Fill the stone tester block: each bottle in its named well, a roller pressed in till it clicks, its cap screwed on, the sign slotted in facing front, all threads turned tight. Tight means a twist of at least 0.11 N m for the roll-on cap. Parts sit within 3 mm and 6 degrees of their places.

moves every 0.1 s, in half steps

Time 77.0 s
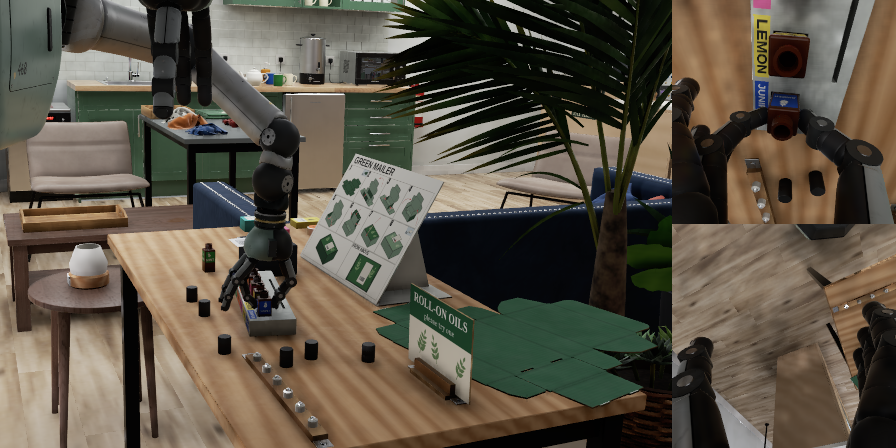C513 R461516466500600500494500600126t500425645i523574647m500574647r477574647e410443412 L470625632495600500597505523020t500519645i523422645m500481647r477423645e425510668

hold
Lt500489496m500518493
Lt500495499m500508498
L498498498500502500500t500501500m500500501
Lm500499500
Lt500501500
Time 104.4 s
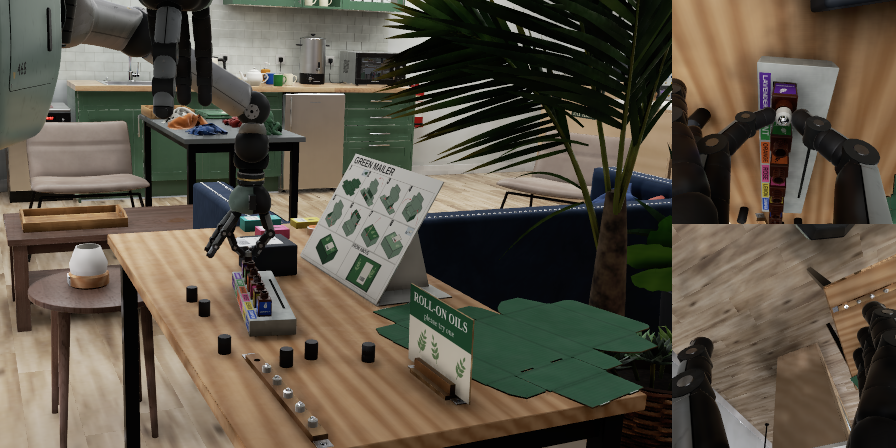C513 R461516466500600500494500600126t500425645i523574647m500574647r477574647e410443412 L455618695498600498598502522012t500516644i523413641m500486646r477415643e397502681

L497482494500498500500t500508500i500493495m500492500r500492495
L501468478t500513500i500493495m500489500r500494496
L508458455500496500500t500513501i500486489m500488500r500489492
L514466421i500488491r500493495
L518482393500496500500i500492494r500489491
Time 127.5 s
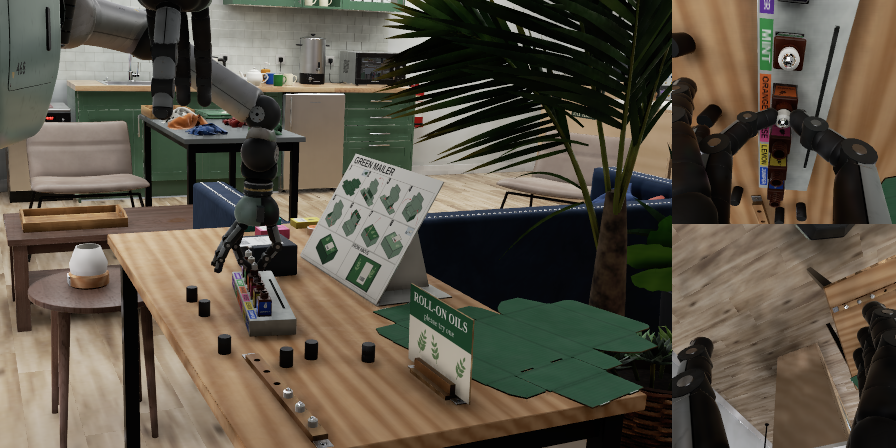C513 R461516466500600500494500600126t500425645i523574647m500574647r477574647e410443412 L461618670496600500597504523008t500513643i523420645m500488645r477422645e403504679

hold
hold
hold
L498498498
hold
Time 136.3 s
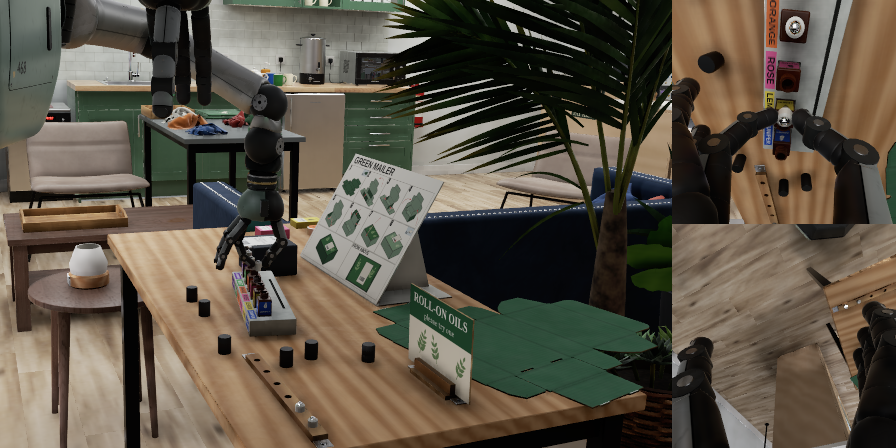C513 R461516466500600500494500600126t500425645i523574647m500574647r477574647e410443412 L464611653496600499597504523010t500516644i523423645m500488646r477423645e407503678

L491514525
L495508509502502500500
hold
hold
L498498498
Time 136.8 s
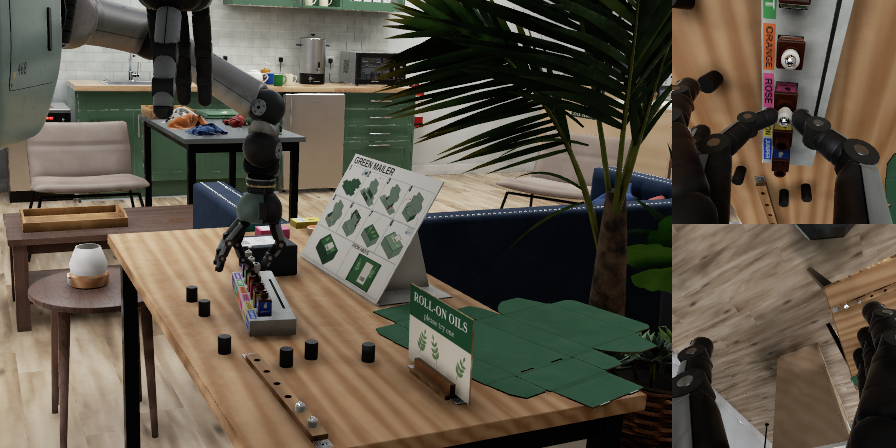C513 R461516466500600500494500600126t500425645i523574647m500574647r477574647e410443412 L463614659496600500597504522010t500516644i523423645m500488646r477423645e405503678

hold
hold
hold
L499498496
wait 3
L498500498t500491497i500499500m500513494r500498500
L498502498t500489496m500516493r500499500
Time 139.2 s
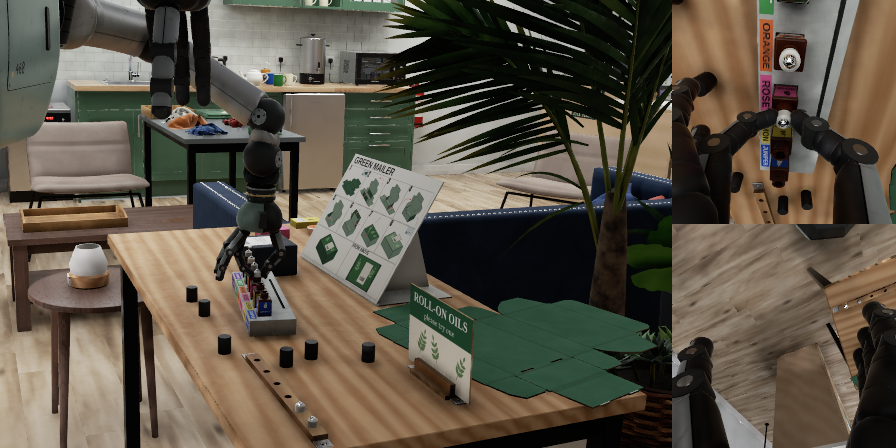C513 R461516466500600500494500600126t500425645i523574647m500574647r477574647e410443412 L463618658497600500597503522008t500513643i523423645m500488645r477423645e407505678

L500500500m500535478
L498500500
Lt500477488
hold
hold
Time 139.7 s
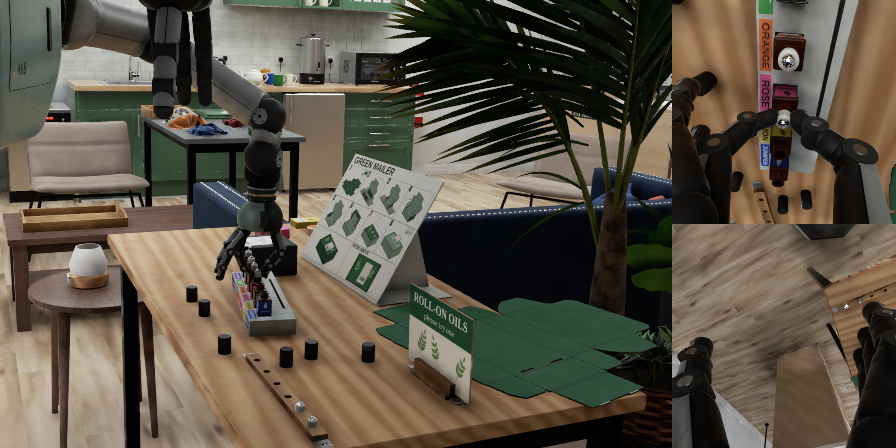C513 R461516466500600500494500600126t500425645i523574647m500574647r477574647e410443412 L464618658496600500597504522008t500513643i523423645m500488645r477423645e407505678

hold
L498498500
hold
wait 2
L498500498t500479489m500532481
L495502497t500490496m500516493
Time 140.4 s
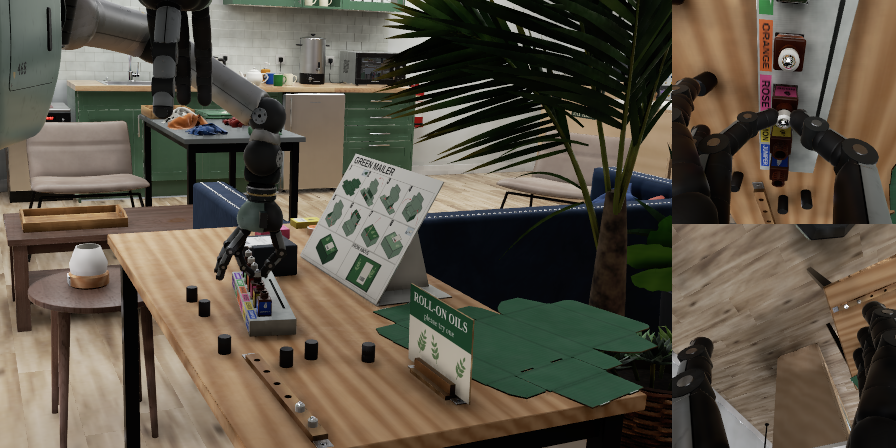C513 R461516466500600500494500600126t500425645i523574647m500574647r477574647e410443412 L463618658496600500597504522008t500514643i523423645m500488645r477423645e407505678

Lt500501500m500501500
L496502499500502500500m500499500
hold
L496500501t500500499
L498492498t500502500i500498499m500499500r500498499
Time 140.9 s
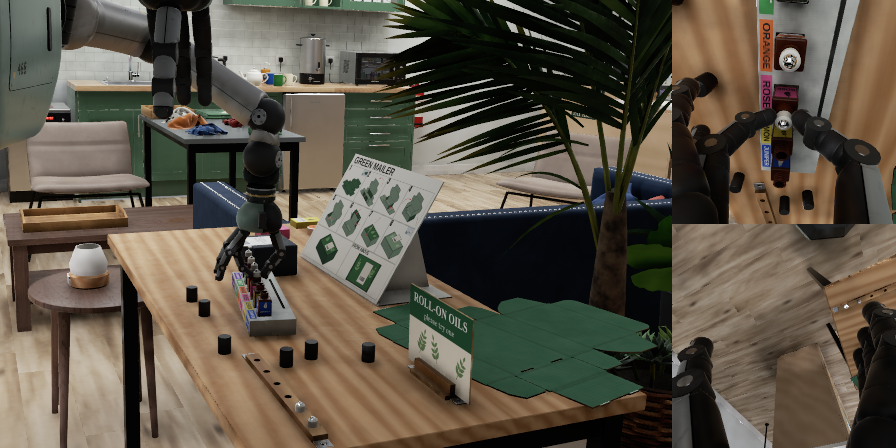C513 R461516466500600500494500600126t500425645i523574647m500574647r477574647e410443412 L463618658496600500598504521012t500516644i523423645m500486645r477423645e407505678

L499482494500498500500t500506500i500494497m500494500r500494497
L506476471t500512501i500485492m500488501r500487493
L512476442500496498500t500513501i500483490m500486501r500486492
L520488408500494500500m500490501r500487492
L527500385500494500500i500490493r500489493
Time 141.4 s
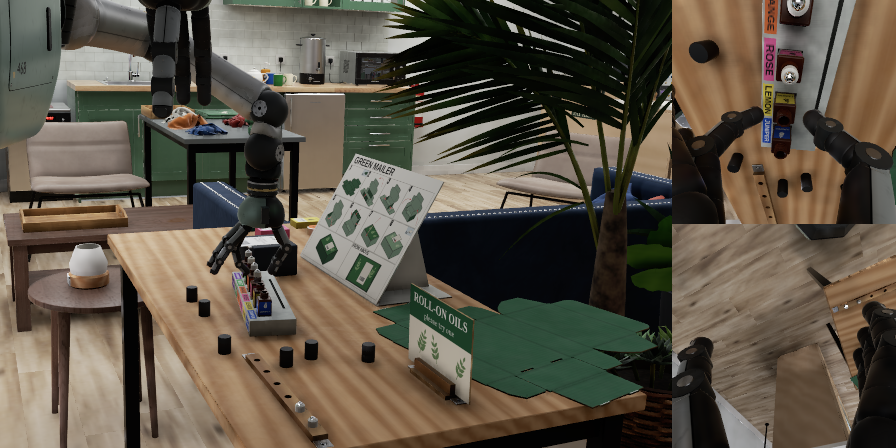C513 R461516466500600500494500600126t500425645i523574647m500574647r477574647e410443412 L465614649497600499597503524034t500526644i523408637m500474646r477410638e411505676

L531508373500494500500i500492494r500491494
L529512373498494500500r500494495e586520448
L527512373498494500500i500497497r500497497
L527512375500494500500r500497497
L525514375500494500500
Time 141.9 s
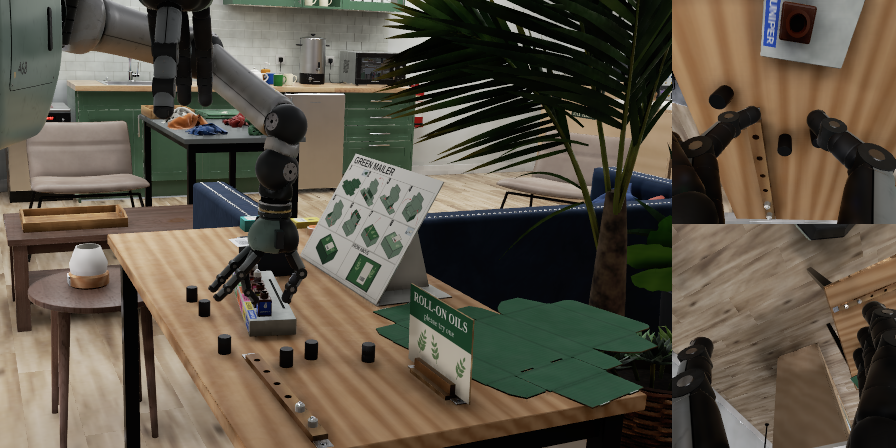C513 R461516466500600500494500600126t500425645i523574647m500574647r477574647e410443412 L474617612497600499595503530041t500530645i523398630m500471647r477401632e434512661

L527514375498494500500
L527514375498494500500
L527516375500494500500
L530514379500494498500r500496496e559522397
L528516377500494498500e552518392
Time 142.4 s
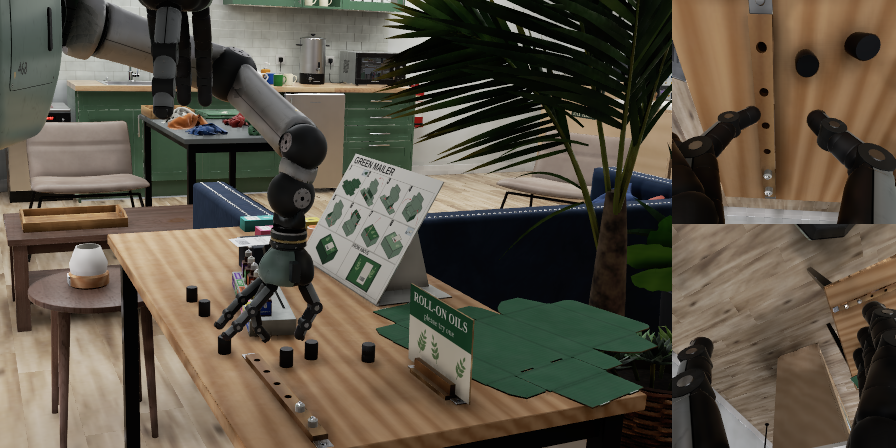C513 R461516466500600500494500600126t500425645i523574647m500574647r477574647e410443412 L483622577496600499593504536041t500530645i523398629m500471647r477400632e452520636

L528516377500494498500
L526516381500494500500
L524514392498496500500
L518510409498496498500
L512506440
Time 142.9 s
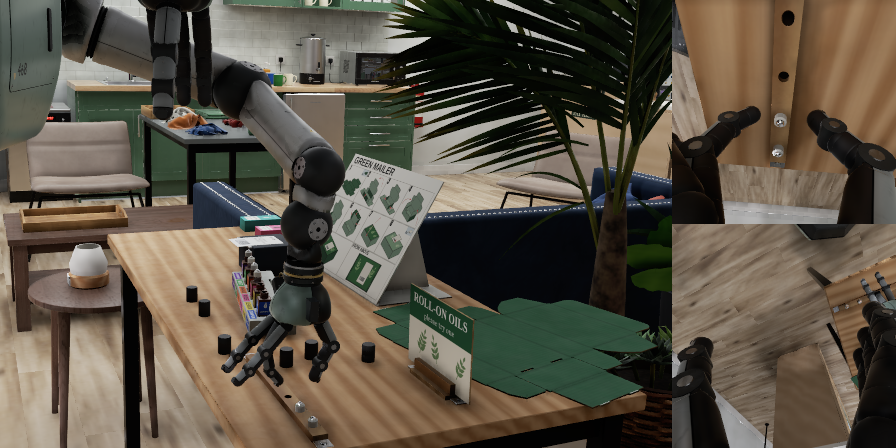C513 R461516465500600500494500600126t500425645i523574647m500574647r477574647e410444412 L490626546496600498591504540041t500530645i523398629m500471647r477400632e460525606

L506504469
L502502488
L500500498500500500500
hold
hold
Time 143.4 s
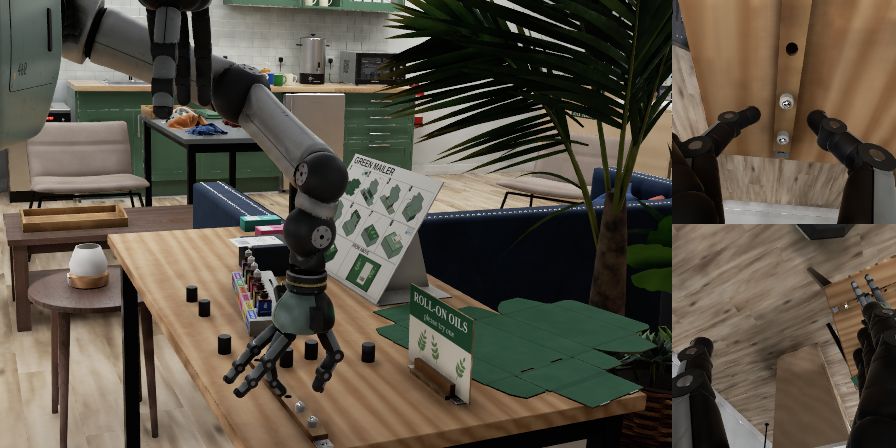C513 R461516466500600500494500600126t500425645i523574647m500574647r477574647e410443412 L491627542497600498591504541041t500530645i523398629m500471647r477400632e460526601

hold
hold
L499498504
hold
L497498505
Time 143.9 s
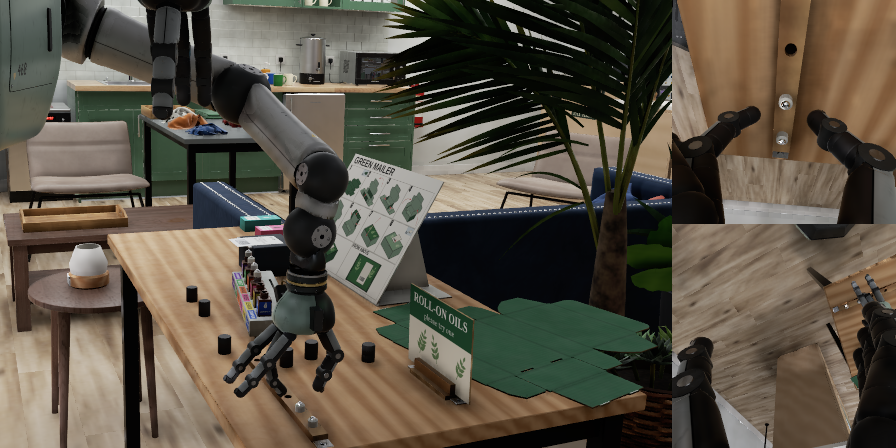C513 R461516466500600500494500600126t500425645i523574647m500574647r477574647e410444412 L492627542497600498591504541041t500530645i523398629m500471647r477400632e460526601

hold
hold
hold
L500508500t500497500m500504500r500497498
L500518498t500496500m500505500
L500522500m500505500
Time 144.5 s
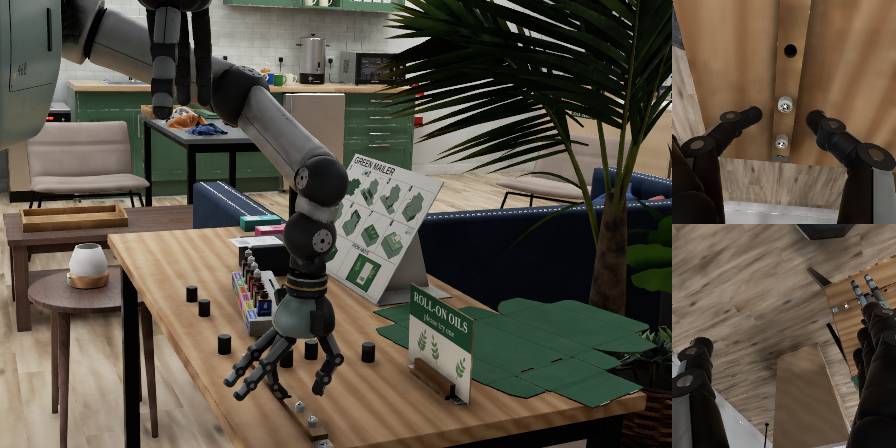C513 R461516466500600500494500600126t500425645i523574647m500574647r477574647e410444412 L492629542496600498591504540037t500528645i523398629m500474647r477399630e460527600

L500520502t500496500m500505500
L498516502t500496500m500505500
L496514501t500496500m500505500
L498510500t500496500m500505500
L498506502t500496500m500505500
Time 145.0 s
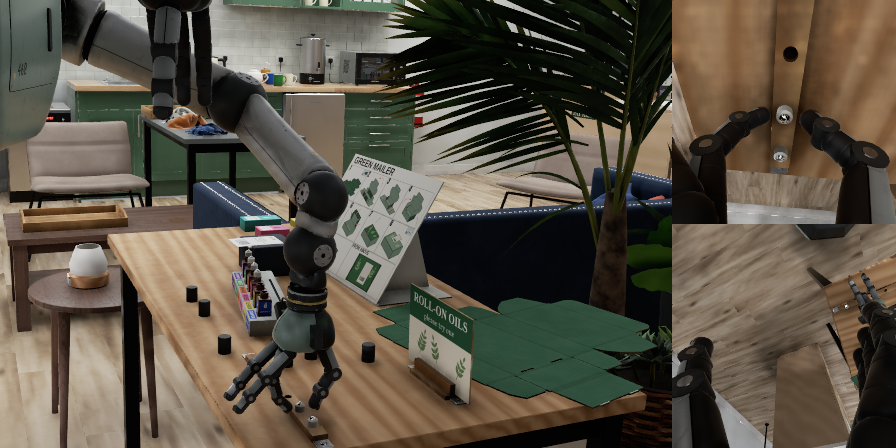C513 R461516466500600500494500600126t500425645i523574647m500574647r477574647e410444412 L492634541496600498591504541025t500523644i523398629m500481647r477398629e459529599

L498502502t500496501m500505500
Lt500496501m500505500
Lt500496500m500502500
Lt500495500m500500499
Lt500497499m500505498
Lt500495498i500502502m500510496r500503503
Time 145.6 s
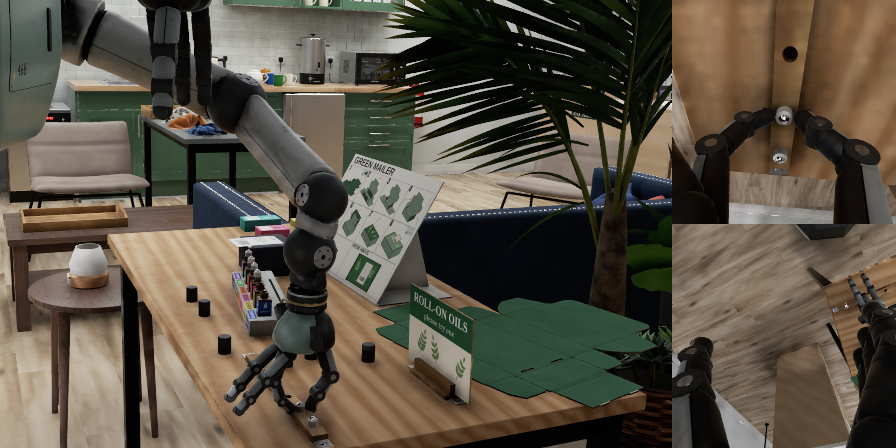C513 R461516466500600500494500600126t500425645i523574647m500574647r477574647e410444412 L492634542497600498591504541015t500517645i523398629m500485646r477398629e459529598

Li500503503m500509497r500506505
Li500504504
Lt500496498i500506505m500509497
Lt500495498i500506505m500510497r500505503
L498498502t500494498i500504503m500511496r500505504
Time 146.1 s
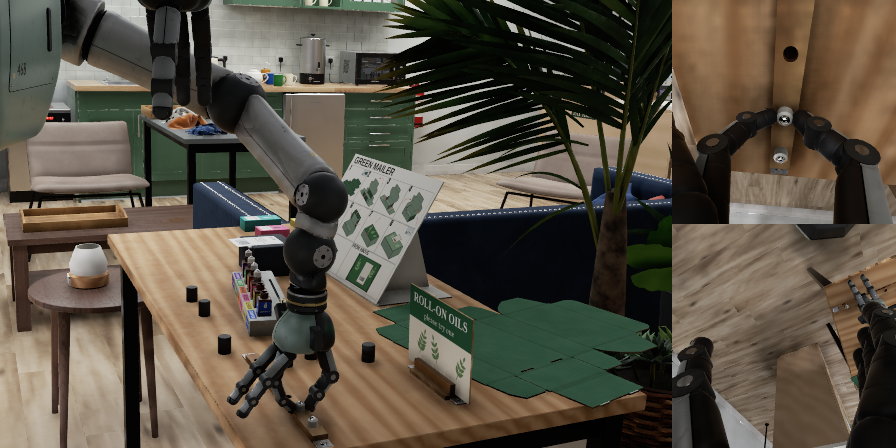C513 R461516466500600500494500600126t500425645i523574647m500574647r477574647e410443412 L492634541497600498591504541011t500516644i523403634m500487646r477404634e459529598

L498486502t500494498i500504503m500512496r500507504
L497472508t500493498m500514495r500506504
L489462538t500491497i500504503m500514494r500505503
L480460573500504500500t500493498i500505504m500511496r500506504
L474460602500506500500t500494498i500505503m500509497r500507504
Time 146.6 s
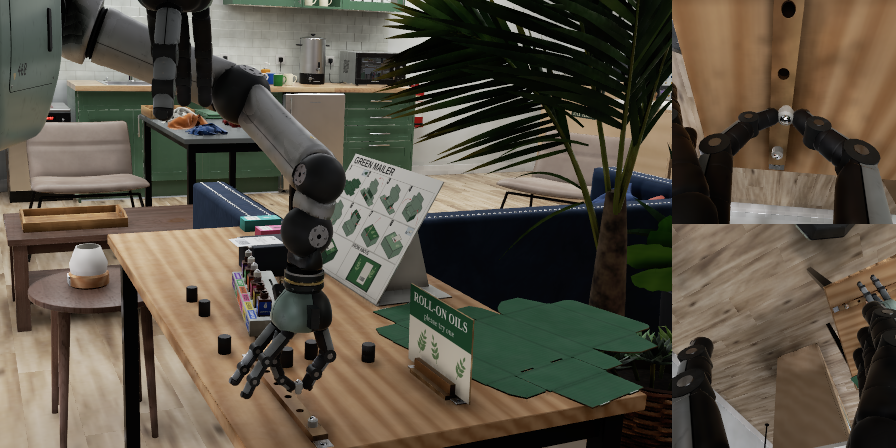C513 R461516465500600500494500600126t500425645i523574647m500574647r477574647e410444412 L490628547497600499592503540010t500516644i523408638m500489646r477412640e459525610

L470464617500506500500t500492497m500511495r500507504e481470614
L466468624500506500500t500491496i500502501m500514494e471470613
L466468624500506500500t500489496i500504502m500516493r500504502e461468610
L467470626500506502500t500488495i500505503m500518491
L468472623500506502500t500487494m500520490
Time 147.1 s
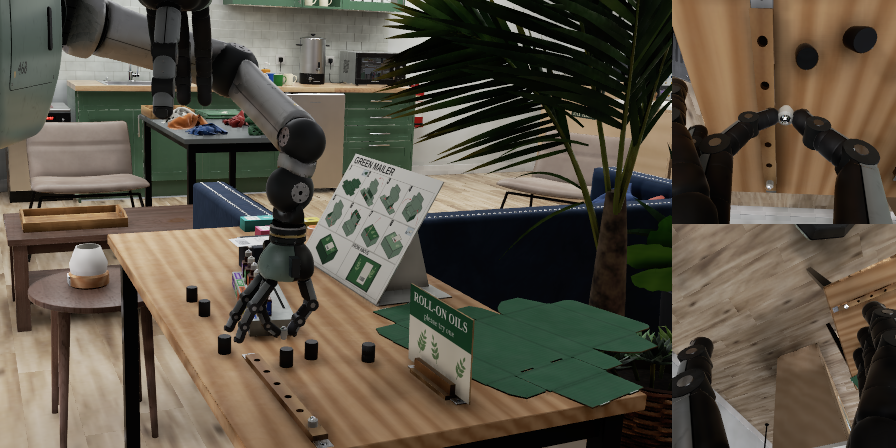C513 R461516466500600500494500600126t500425645i523574647m500574647r477574647e410443412 L481618583497600499594503534009t500516644i523415642m500489646r477421645e450517642

L469474625500506500500t500489496i500504502m500517492r500502501
L468476623500508500500t500494498m500510496
L469478625500508502500t500496499m500508497
L467480628500506502500t500495498i500502501
L467484626500506500500
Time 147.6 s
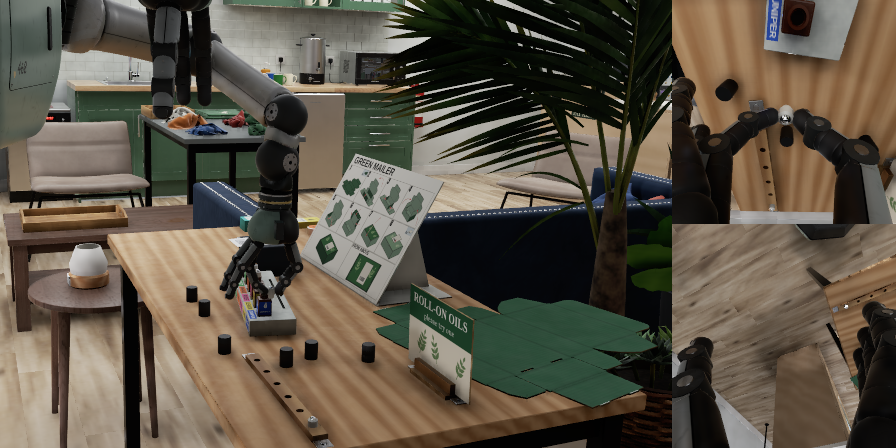C513 R461516466500600500494500600126t500425645i523574647m500574647r477574647e410443412 L473612617496600499596504528010t500516645i523419644m500488646r477422645e429509666

L466488624502506500500e422472553
L471496611502506500500
L476502592
L482510561500502500500
L490514530502502500500
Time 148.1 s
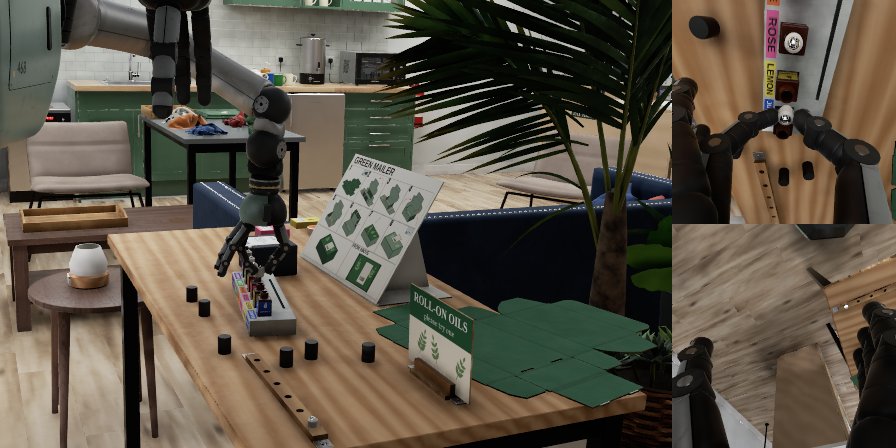C513 R461516466500600500494500600126t500425645i523574647m500574647r477574647e410443412 L466612644497600499597504524010t500516644i523421645m500488646r477422646e411505676

L495510511
hold
L498498498500500500500
L498498498
Lt500493498m500511496r500499499
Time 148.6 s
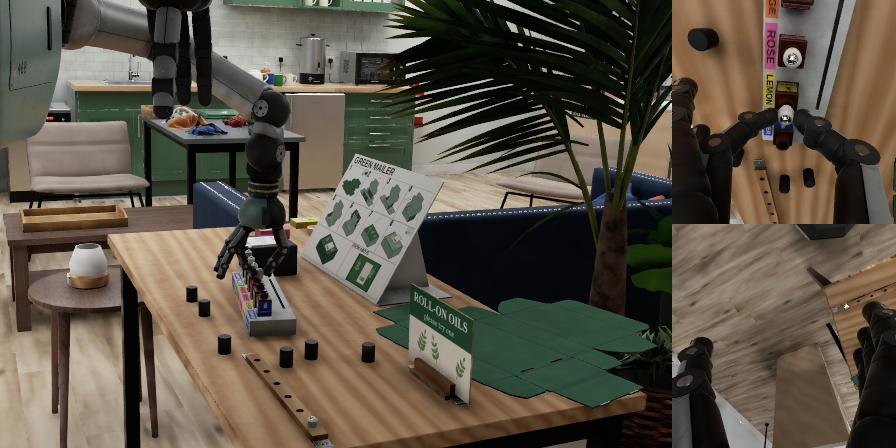C513 R461516466500600500494500600126t500425645i523574647m500574647r477574647e410443412 L466613646497600499597503523010t500516644i523421645m500488646r477422646e411505676

L499502496498500500500t500490496i500500499m500516493
L501506494496500503500t500489495m500517492
L501508494i500501500m500517492
L499506496t500489496
L497506496r500501500
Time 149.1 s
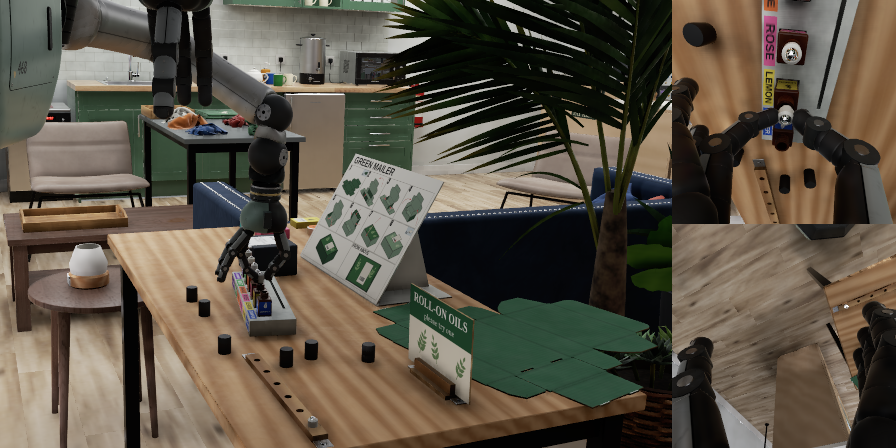C513 R461516466500600500494500600126t500425645i523574647m500574647r477574647e410443412 L466615645495600498597505523009t500516644i523422645m500489646r477422645e412506675

L497506496
L498504498
L498504500
L498506500
L500506500
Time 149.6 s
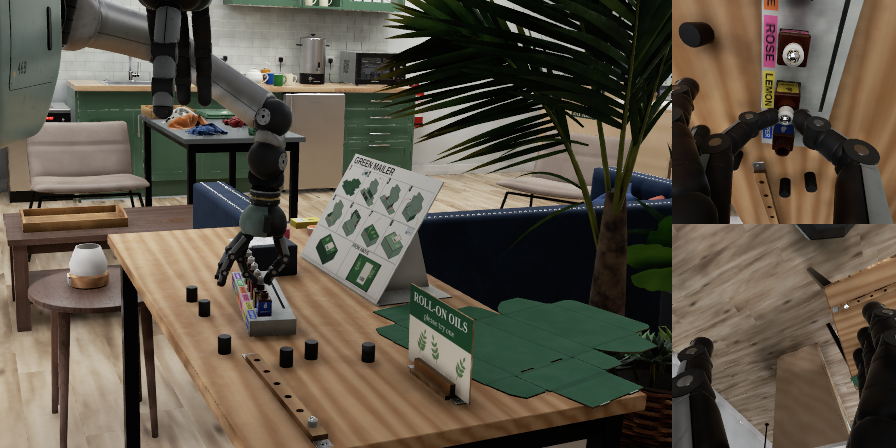C513 R461516466500600500494500600126t500425645i523574647m500574647r477574647e410443412 L466617645495600498597505523009t500516644i523422645m500489646r477423645e413507675

L500506500
L498506500t500487495m500520491
L498510500t500485493m500524488
L498512500t500482492m500527485
L498514500t500480491m500531482
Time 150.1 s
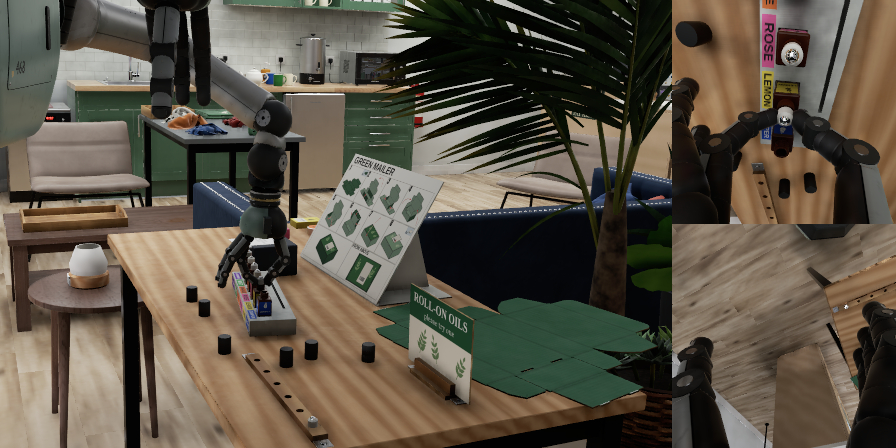C513 R461516466500600500494500600126t500425645i523574647m500574647r477574647e410443412 L466618645496600498597505523008t500515644i523422645m500489645r477423645e413507675

L498516500t500478489m500534479
Lt500477488m500536477
L498500500m500535478
Lt500477488
hold
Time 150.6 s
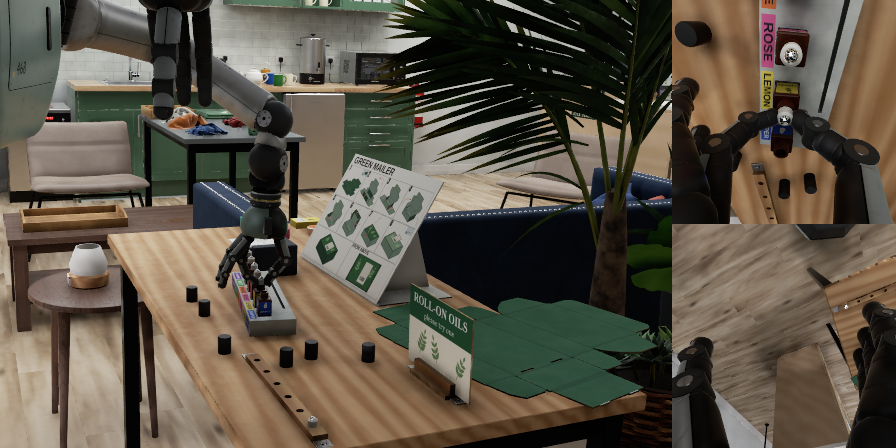C513 R461516466500600500494500600126t500425645i523574647m500574647r477574647e410443412 L466618645495600498597505523008t500514643i523422645m500489645r477423645e414507675

hold
hold
hold
L498498500
hold
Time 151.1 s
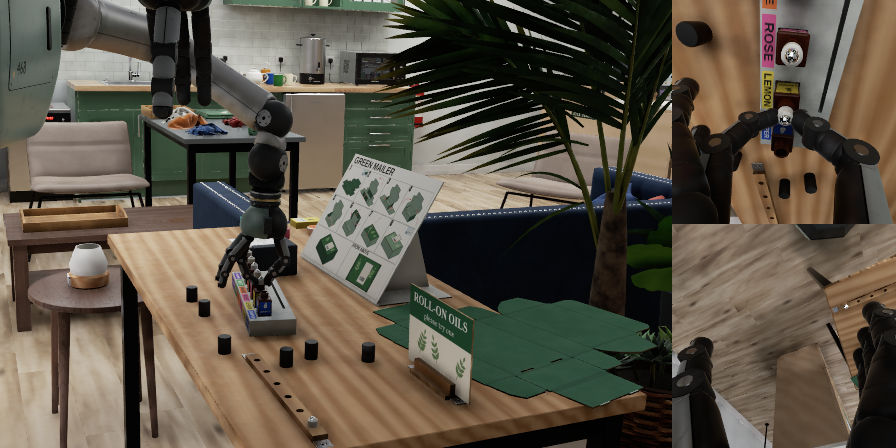C513 R461516466500600500494500600126t500425645i523574647m500574647r477574647e410443412 L466618645495600498597505523008t500515643i523422645m500489645r477423645e413507675

hold
hold
L498500500t500481491m500529484
L498502500500502500500t500492497m500512495
Lt500501500m500501500
Lm500500499
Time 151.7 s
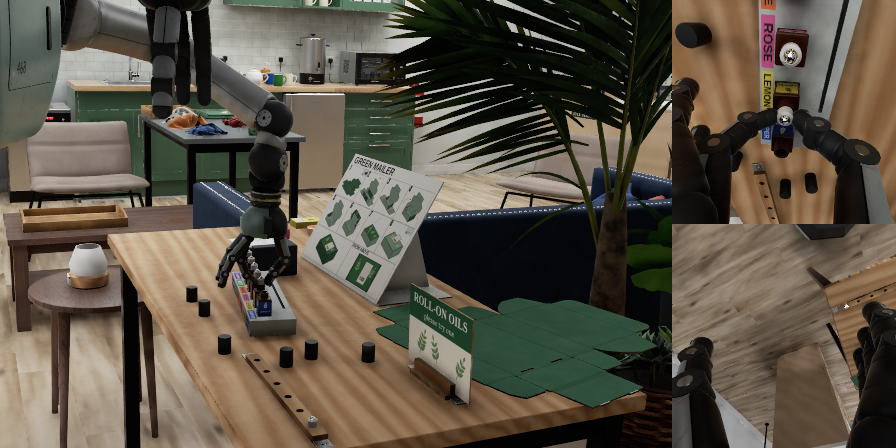C513 R461516466500600500494500600126t500425645i523574647m500574647r477574647e410443412 L466618645495600498597505522011t500516644i523422645m500488646r477423645e413507675

Lt500501500m500500499
L496500501500502500500
L496492501500500500500t500503500i500497499m500497500r500497499
L499484494t500508500i500491495m500492501r500491496
L506476471500496500500t500513500i500485491m500486501r500484491
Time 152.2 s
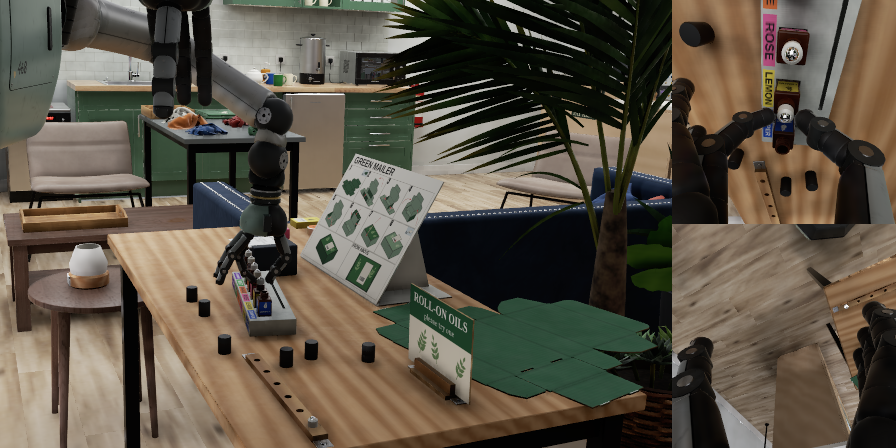C513 R461516466500600500494500600126t500425645i523574647m500574647r477574647e410443412 L466617645495600498597505522017t500519644i523419644m500484645r477419644e413507675

L515476444500496500500t500513501i500484490m500487501r500484490
L522488410500496500500t500508501i500486490r500485490
L529502387500494500500i500490493r500490493
L531508375500494500500i500494495r500494495
L531510375500494500500i500497497r500497497e584522434
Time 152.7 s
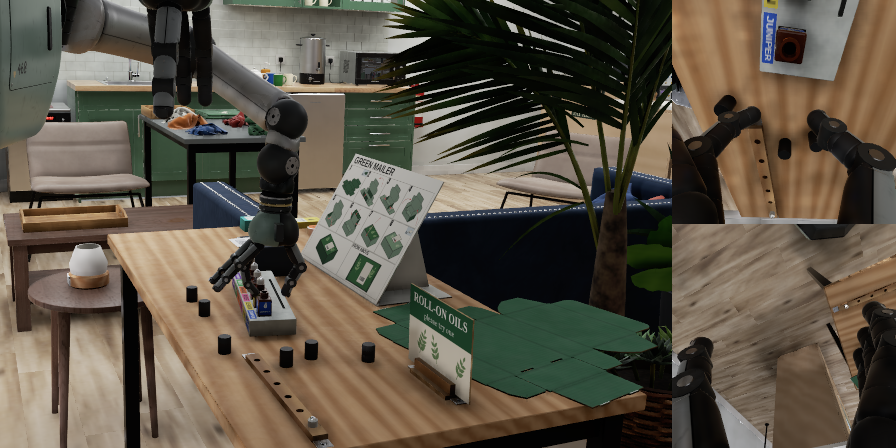C513 R461516466500600500494500600126t500425645i523574647m500574647r477574647e410443412 L473615620495600498596505527041t500530645i523398630m500472646r477400631e428511666

L529512375500494500500e583520426
L530512377500494498500i500496496
L530514377500494498500i500496496
L530514377500496500500
L530516377500496500500
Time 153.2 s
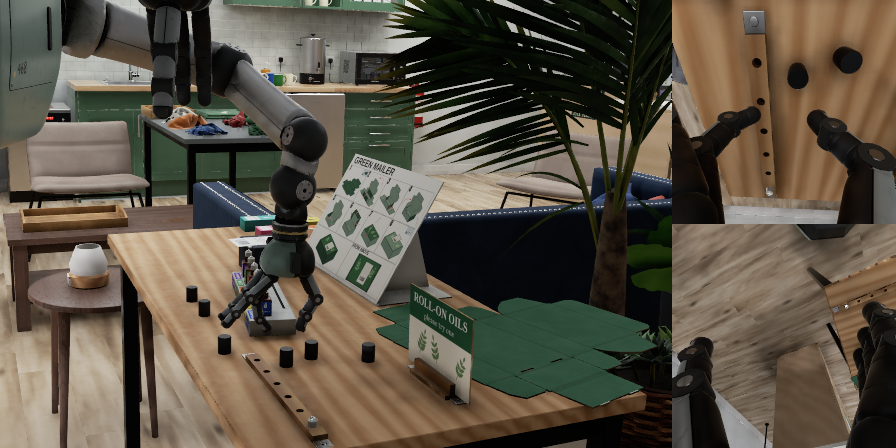C513 R461516466500600500494500600126t500425645i523574647m500574647r477574647e410443412 L482619586496600498595505532041t500530645i523401633m500471646r477398629e448518643

L532516379500494498500
L530516379500494498500
L530514377500494500500i500496496
L530514377500494500500
L528516383500494498500
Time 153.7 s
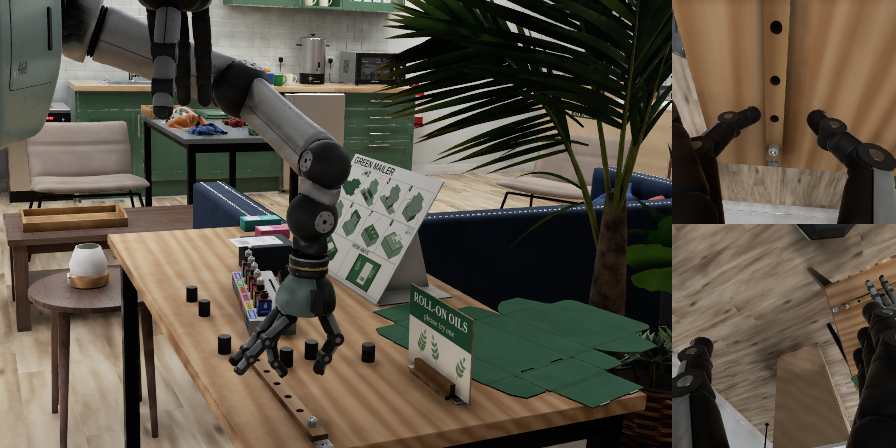C513 R461516466500600500494500600126t500425645i523574647m500574647r477574647e410443412 L492624548495600498592505538041t500530645i523402633m500471646r477398629e459524611

L526514396
L521510414500498498500i500494494
L514506440500498498500
L508504467500498498500i500496496
L502500488500498498500i500496496
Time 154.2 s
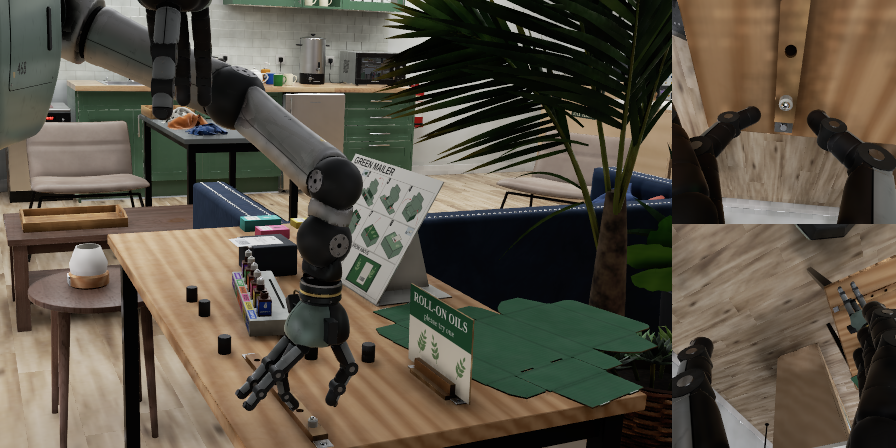C513 R461516466500600500494500600126t500425645i523574647m500574647r477574647e410443412 L497627530496600498591504540041t500530645i523401633m500471646r477398629e460526586

L500498498
Li500496496
hold
L498500502t500498500m500501500
L498510502t500495500m500504500
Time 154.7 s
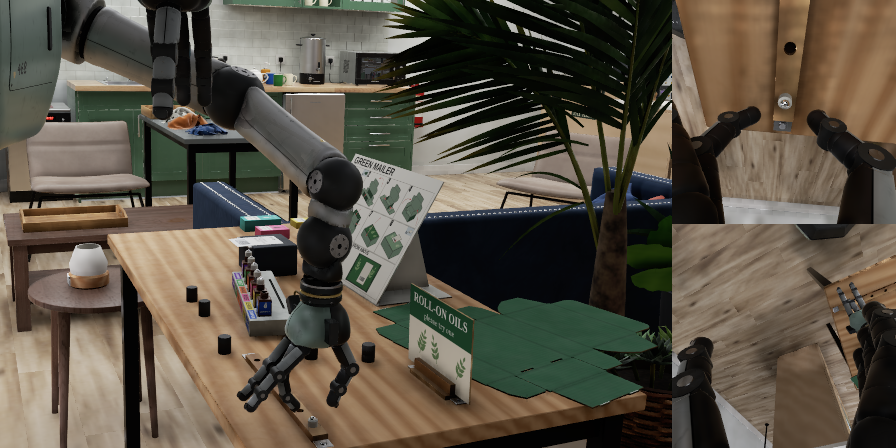C513 R461516466500600500494500600126t500425645i523574647m500574647r477574647e410443412 L497627530497600498591504541040t500530645i523402633m500472646r477398629e459526585

L496518503
L496520503t500495500m500504500
L498520502t500495500m500504500
L498516502t500495500m500504500
L496512503t500495500m500504500
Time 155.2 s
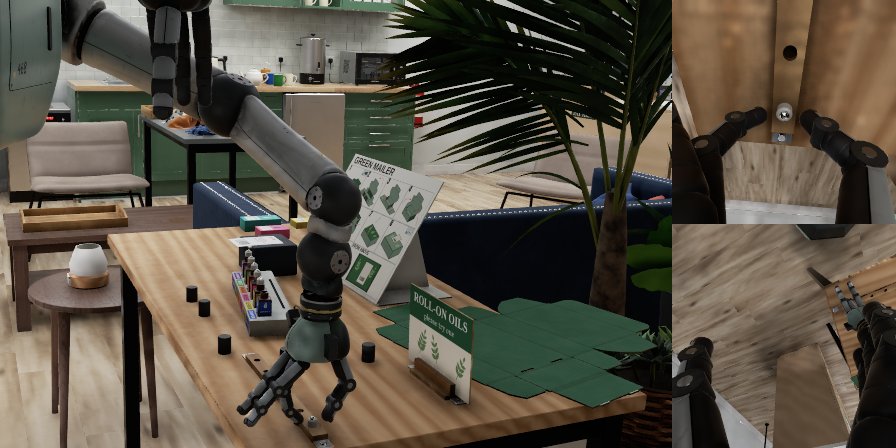C513 R461516466500600500494500600126t500425645i523574647m500574647r477574647e410443412 L497633530496600498591504541027t500522645i523402633m500478646r477398629e458529583

L496510503t500495500m500504500
L498506502t500495500m500504500
L498502500t500495500m500504500
Lt500495500m500504500
Lt500501500m500504500
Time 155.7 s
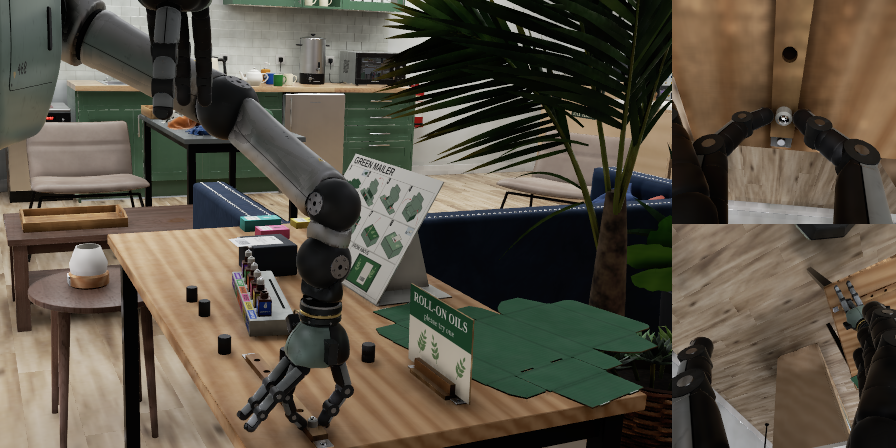C513 R461516466500600500494500600126t500425645i523574647m500574647r477574647e410443412 L497634530497600498591504541016t500517645i523402633m500483646r477398629e457530582

L496498503t500501500m500504500
Lt500498500m500501500
Lt500492498i500497497m500506498r500502502
Li500499499r500503503
Li500499499m500507498r500504504
Lt500494498i500499499m500508497r500506505
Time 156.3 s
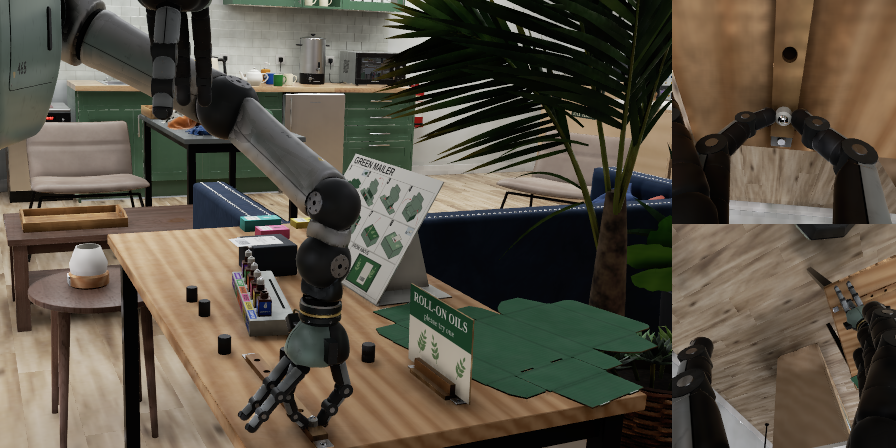C513 R461516466500600500494500600126t500425645i523574647m500574647r477574647e410443412 L497634530497600498591504541011t500515645i523404635m500486646r477400632e458529582

Lt500494498i500499499m500509497
L496498503t500493497i500500499m500511496
L496486503t500492497i500500499m500511496r500504503
L495474507t500491497i500499500m500512495r500505503
L489466538500502500500t500491497i500499499m500514495r500505504
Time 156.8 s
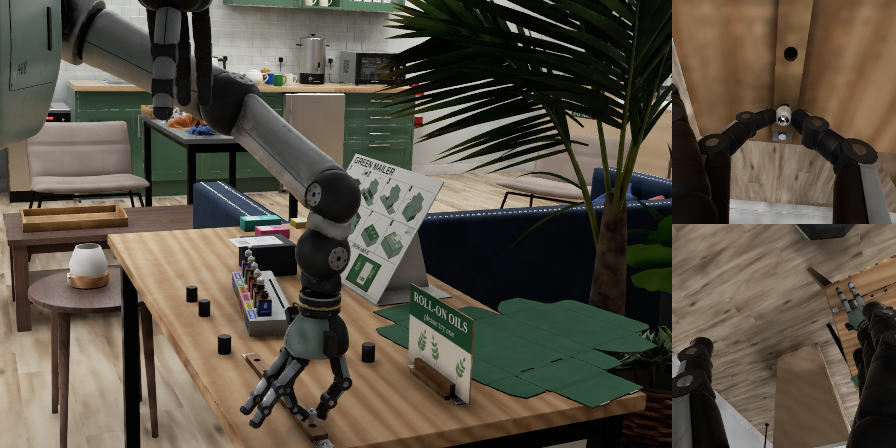C513 R461516466500600500494500600126t500425645i523574647m500574647r477574647e410443412 L496630531497600498591504540010t500514644i523407637m500487646r477408638e458528584

L480464575500504500500t500490496i500499499m500515494r500505503e517478595
L472466603500506500500t500489496i500502501m500516493r500505503
L466468620500506500500t500488495i500505503m500518492r500502501
L464472622500506500500t500487495i500506504m500519492r500504502
L466474622500506502500i500507504m500520491r500505502
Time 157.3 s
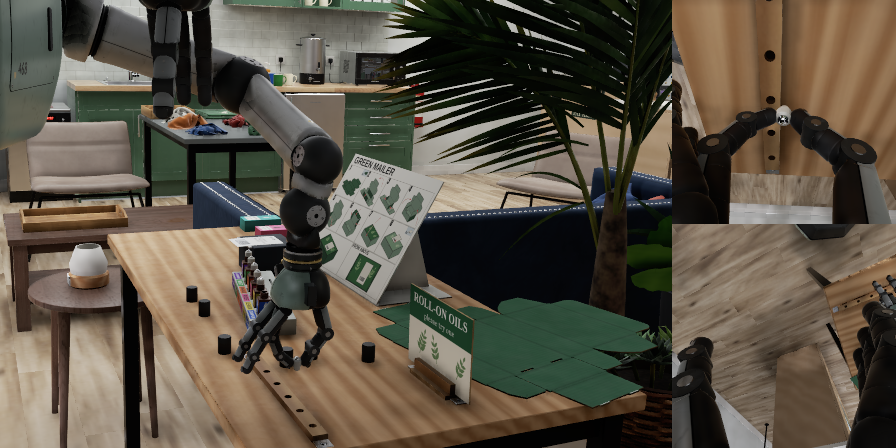C513 R461516466500600500494500600126t500425645i523574647m500574647r477574647e410443412 L489622561497600499594503535009t500514644i523412640m500487646r477414641e458523618

L466476620500506502500t500486494i500506503m500521490r500505503
L466476622500506500500i500505502r500506503
L464478624500506500500i500505502
L465478626500506502500t500489495i500505502m500518492
L467480626500508502500t500493498i500505502m500511496r500503501e441464589
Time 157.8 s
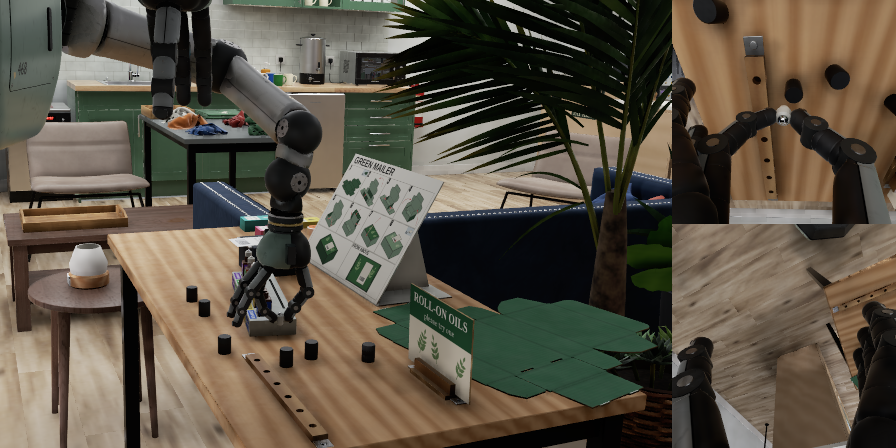C513 R461516466500600500494500600126t500425645i523574647m500574647r477574647e410444412 L479616595497600499595503530009t500514644i523420644m500487646r477421644e445517648

L466482624500508500500t500495498m500509497
L464484624500506500500
L464484620500506500500
L468488609500506500500
L474494592502504502500
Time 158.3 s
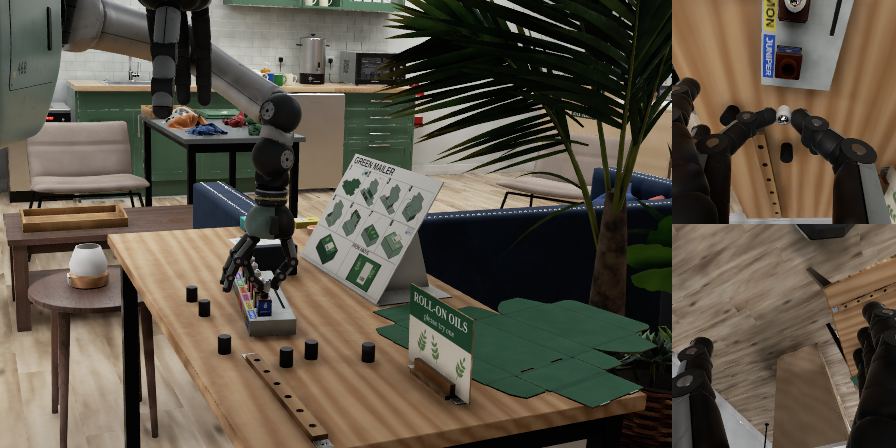C513 R461516466500600500494500600126t500425645i523574647m500574647r477574647e410443412 L471613627497600499597503524010t500514645i523423645m500486646r477423645e424509669

L482500561502502502500
L489504536
L494504515
hold
hold
